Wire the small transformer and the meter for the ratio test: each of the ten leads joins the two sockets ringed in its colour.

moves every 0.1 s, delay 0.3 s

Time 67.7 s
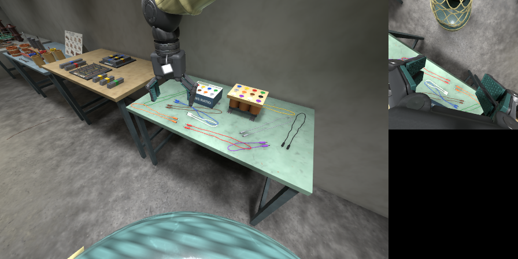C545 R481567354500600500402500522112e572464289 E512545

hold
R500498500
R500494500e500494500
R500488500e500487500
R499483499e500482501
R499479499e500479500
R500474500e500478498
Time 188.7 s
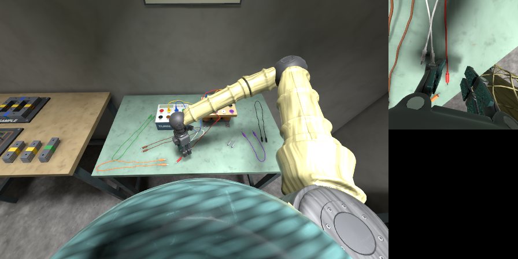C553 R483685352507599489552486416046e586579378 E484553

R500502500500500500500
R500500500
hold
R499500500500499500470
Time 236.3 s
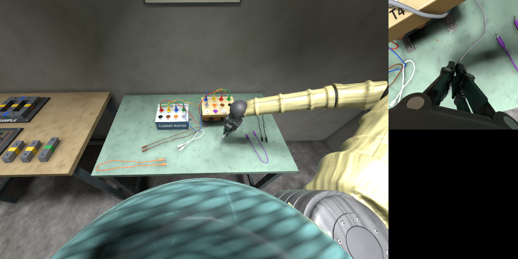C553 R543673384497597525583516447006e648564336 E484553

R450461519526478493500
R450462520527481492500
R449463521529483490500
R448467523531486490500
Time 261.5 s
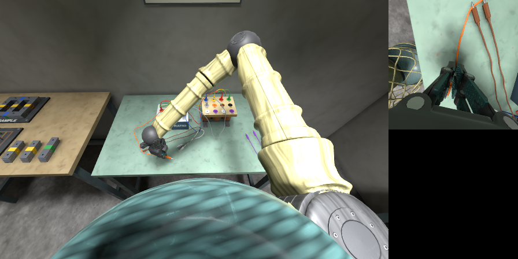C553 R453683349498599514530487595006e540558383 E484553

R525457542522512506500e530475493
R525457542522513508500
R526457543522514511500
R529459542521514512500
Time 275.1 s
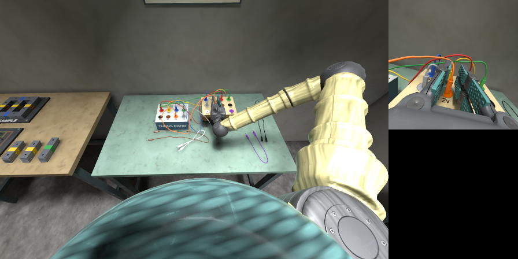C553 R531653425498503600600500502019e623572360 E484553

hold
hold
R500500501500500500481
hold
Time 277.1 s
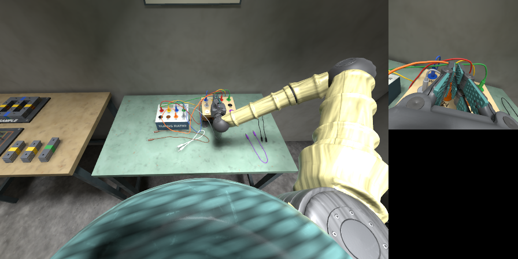C552 R531650426498512599600501502005e626569359 E484553

R500504500499500499500e499498501
R500499500501500500500e499496501
R500498500501500500500
hold
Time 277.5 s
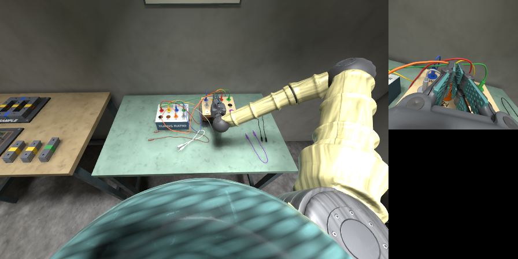C552 R531650426498512599600501502005e626569359 E484553

hold
R499498500501500500512
hold
hold
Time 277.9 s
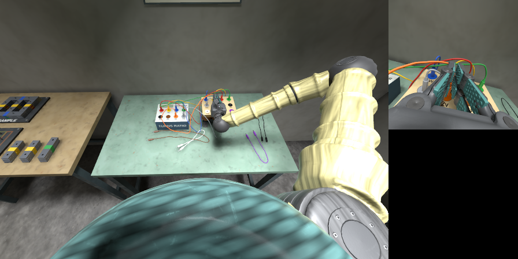C553 R531650425498512599600500502005e625567358 E484553

hold
R500500499
R500500492
R500499483
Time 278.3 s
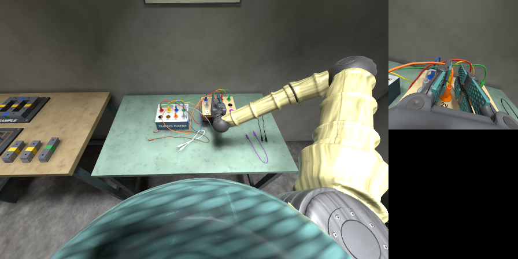C553 R531650425498511599600500502018e625567358 E484553

R500496469
R500491459
R495484464
R486477478498498500503
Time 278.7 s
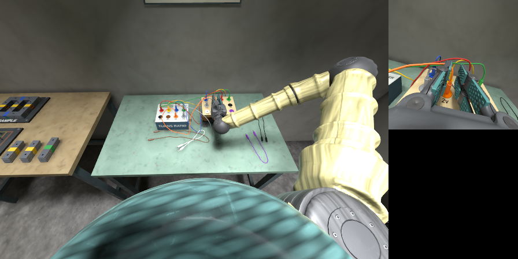C553 R531649422498511599600500502018e626568358 E484553

R471475492490490503500
R459476500481481506505
R451481500475479508500
R448487498471481509504
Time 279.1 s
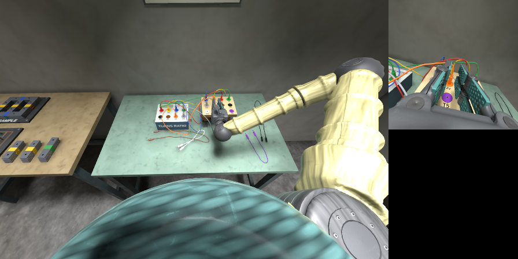C553 R527642407495515599600501505021e630564354 E484553

R445497495468486508500
R446508491468492506505e465461518
R448517486468500504500
R451525482469507501505
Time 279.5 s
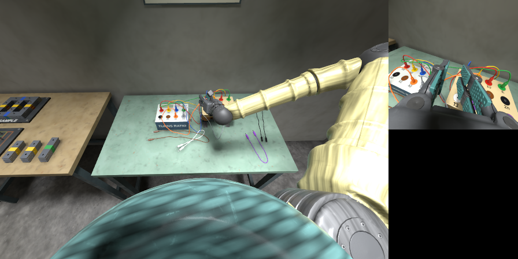C552 R506635408466547581594520528030e629549352 E484553

R453531479470515500500
R455535479472522498504
R456536480474527497500
R457536480476531497500
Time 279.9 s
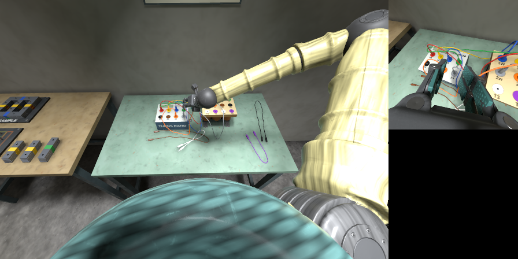C552 R484644401465577554593535510041e603537366 E484553

R457535482477535497500
R457534484478538497500
R455533486479540497500
R455532488481540498500
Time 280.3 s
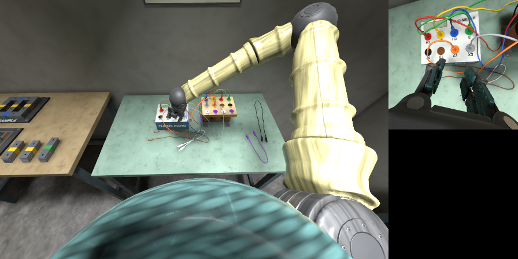C553 R466660393487594531587526458045e572543378 E484553

R456531491483537499500
R459531492486533499500
R470527495492520499500
R483521498
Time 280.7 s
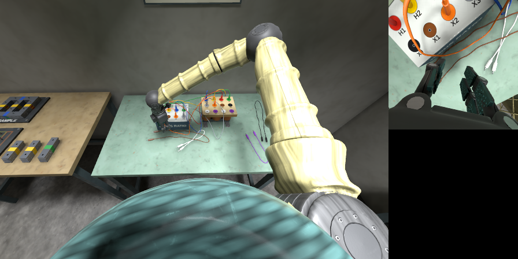C553 R449673388501600507553506415045e553555382 E484553

R493515498
R499511499
hold
R500502501
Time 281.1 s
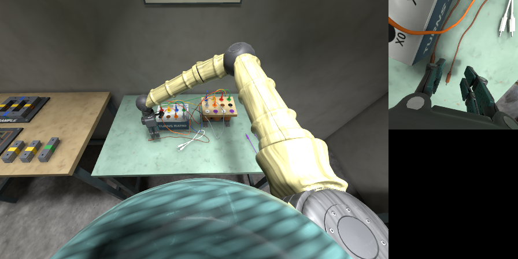C553 R435686385502600493523492403045e538569383 E484553

hold
hold
hold
hold
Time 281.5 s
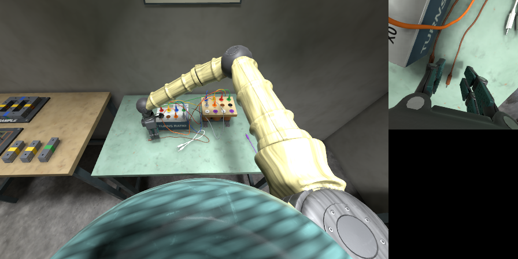C553 R434688386502600493524493403045e537570383 E484553

hold
R501500499
hold
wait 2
R500506499500501500471
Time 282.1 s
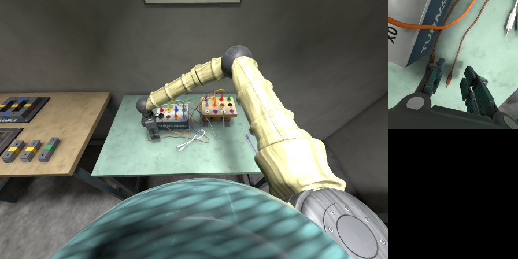C553 R435688385502600493524493403045e537569383 E484553

R500512499
R500515499500501500500
R499514500
R500513500
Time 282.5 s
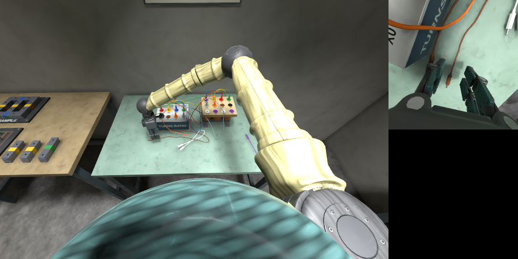C553 R435689385502600493523493403044e537570383 E484553

R500511499
R500509499
R500507500
R500504500
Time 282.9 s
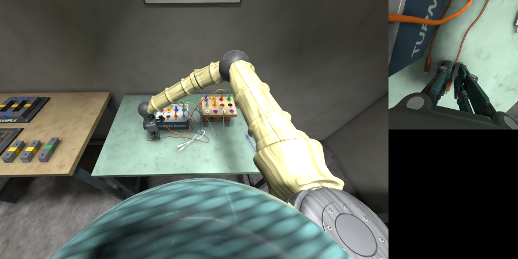C553 R435696385502600493523493403016e535575383 E484553

R500503500500500501484
hold
hold
hold
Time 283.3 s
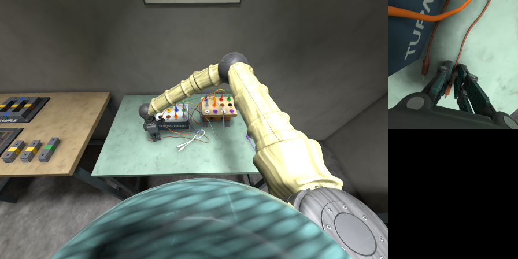C552 R434697385502600493523493403016e535576383 E484553

hold
hold
R501495500
R502486499
R509472496500497500500
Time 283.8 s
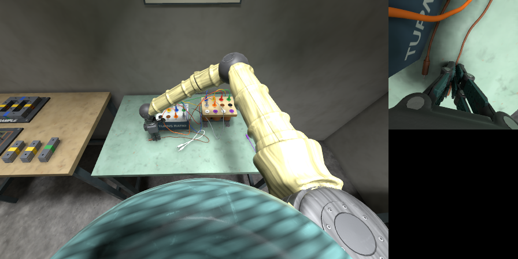C552 R434698385501600493523493403006e536576383 E484553

R518462492501492500500e523474501
R529455491504483500500e534464500
R537453492508474500500e540459498
R542452497513468500500e542450494
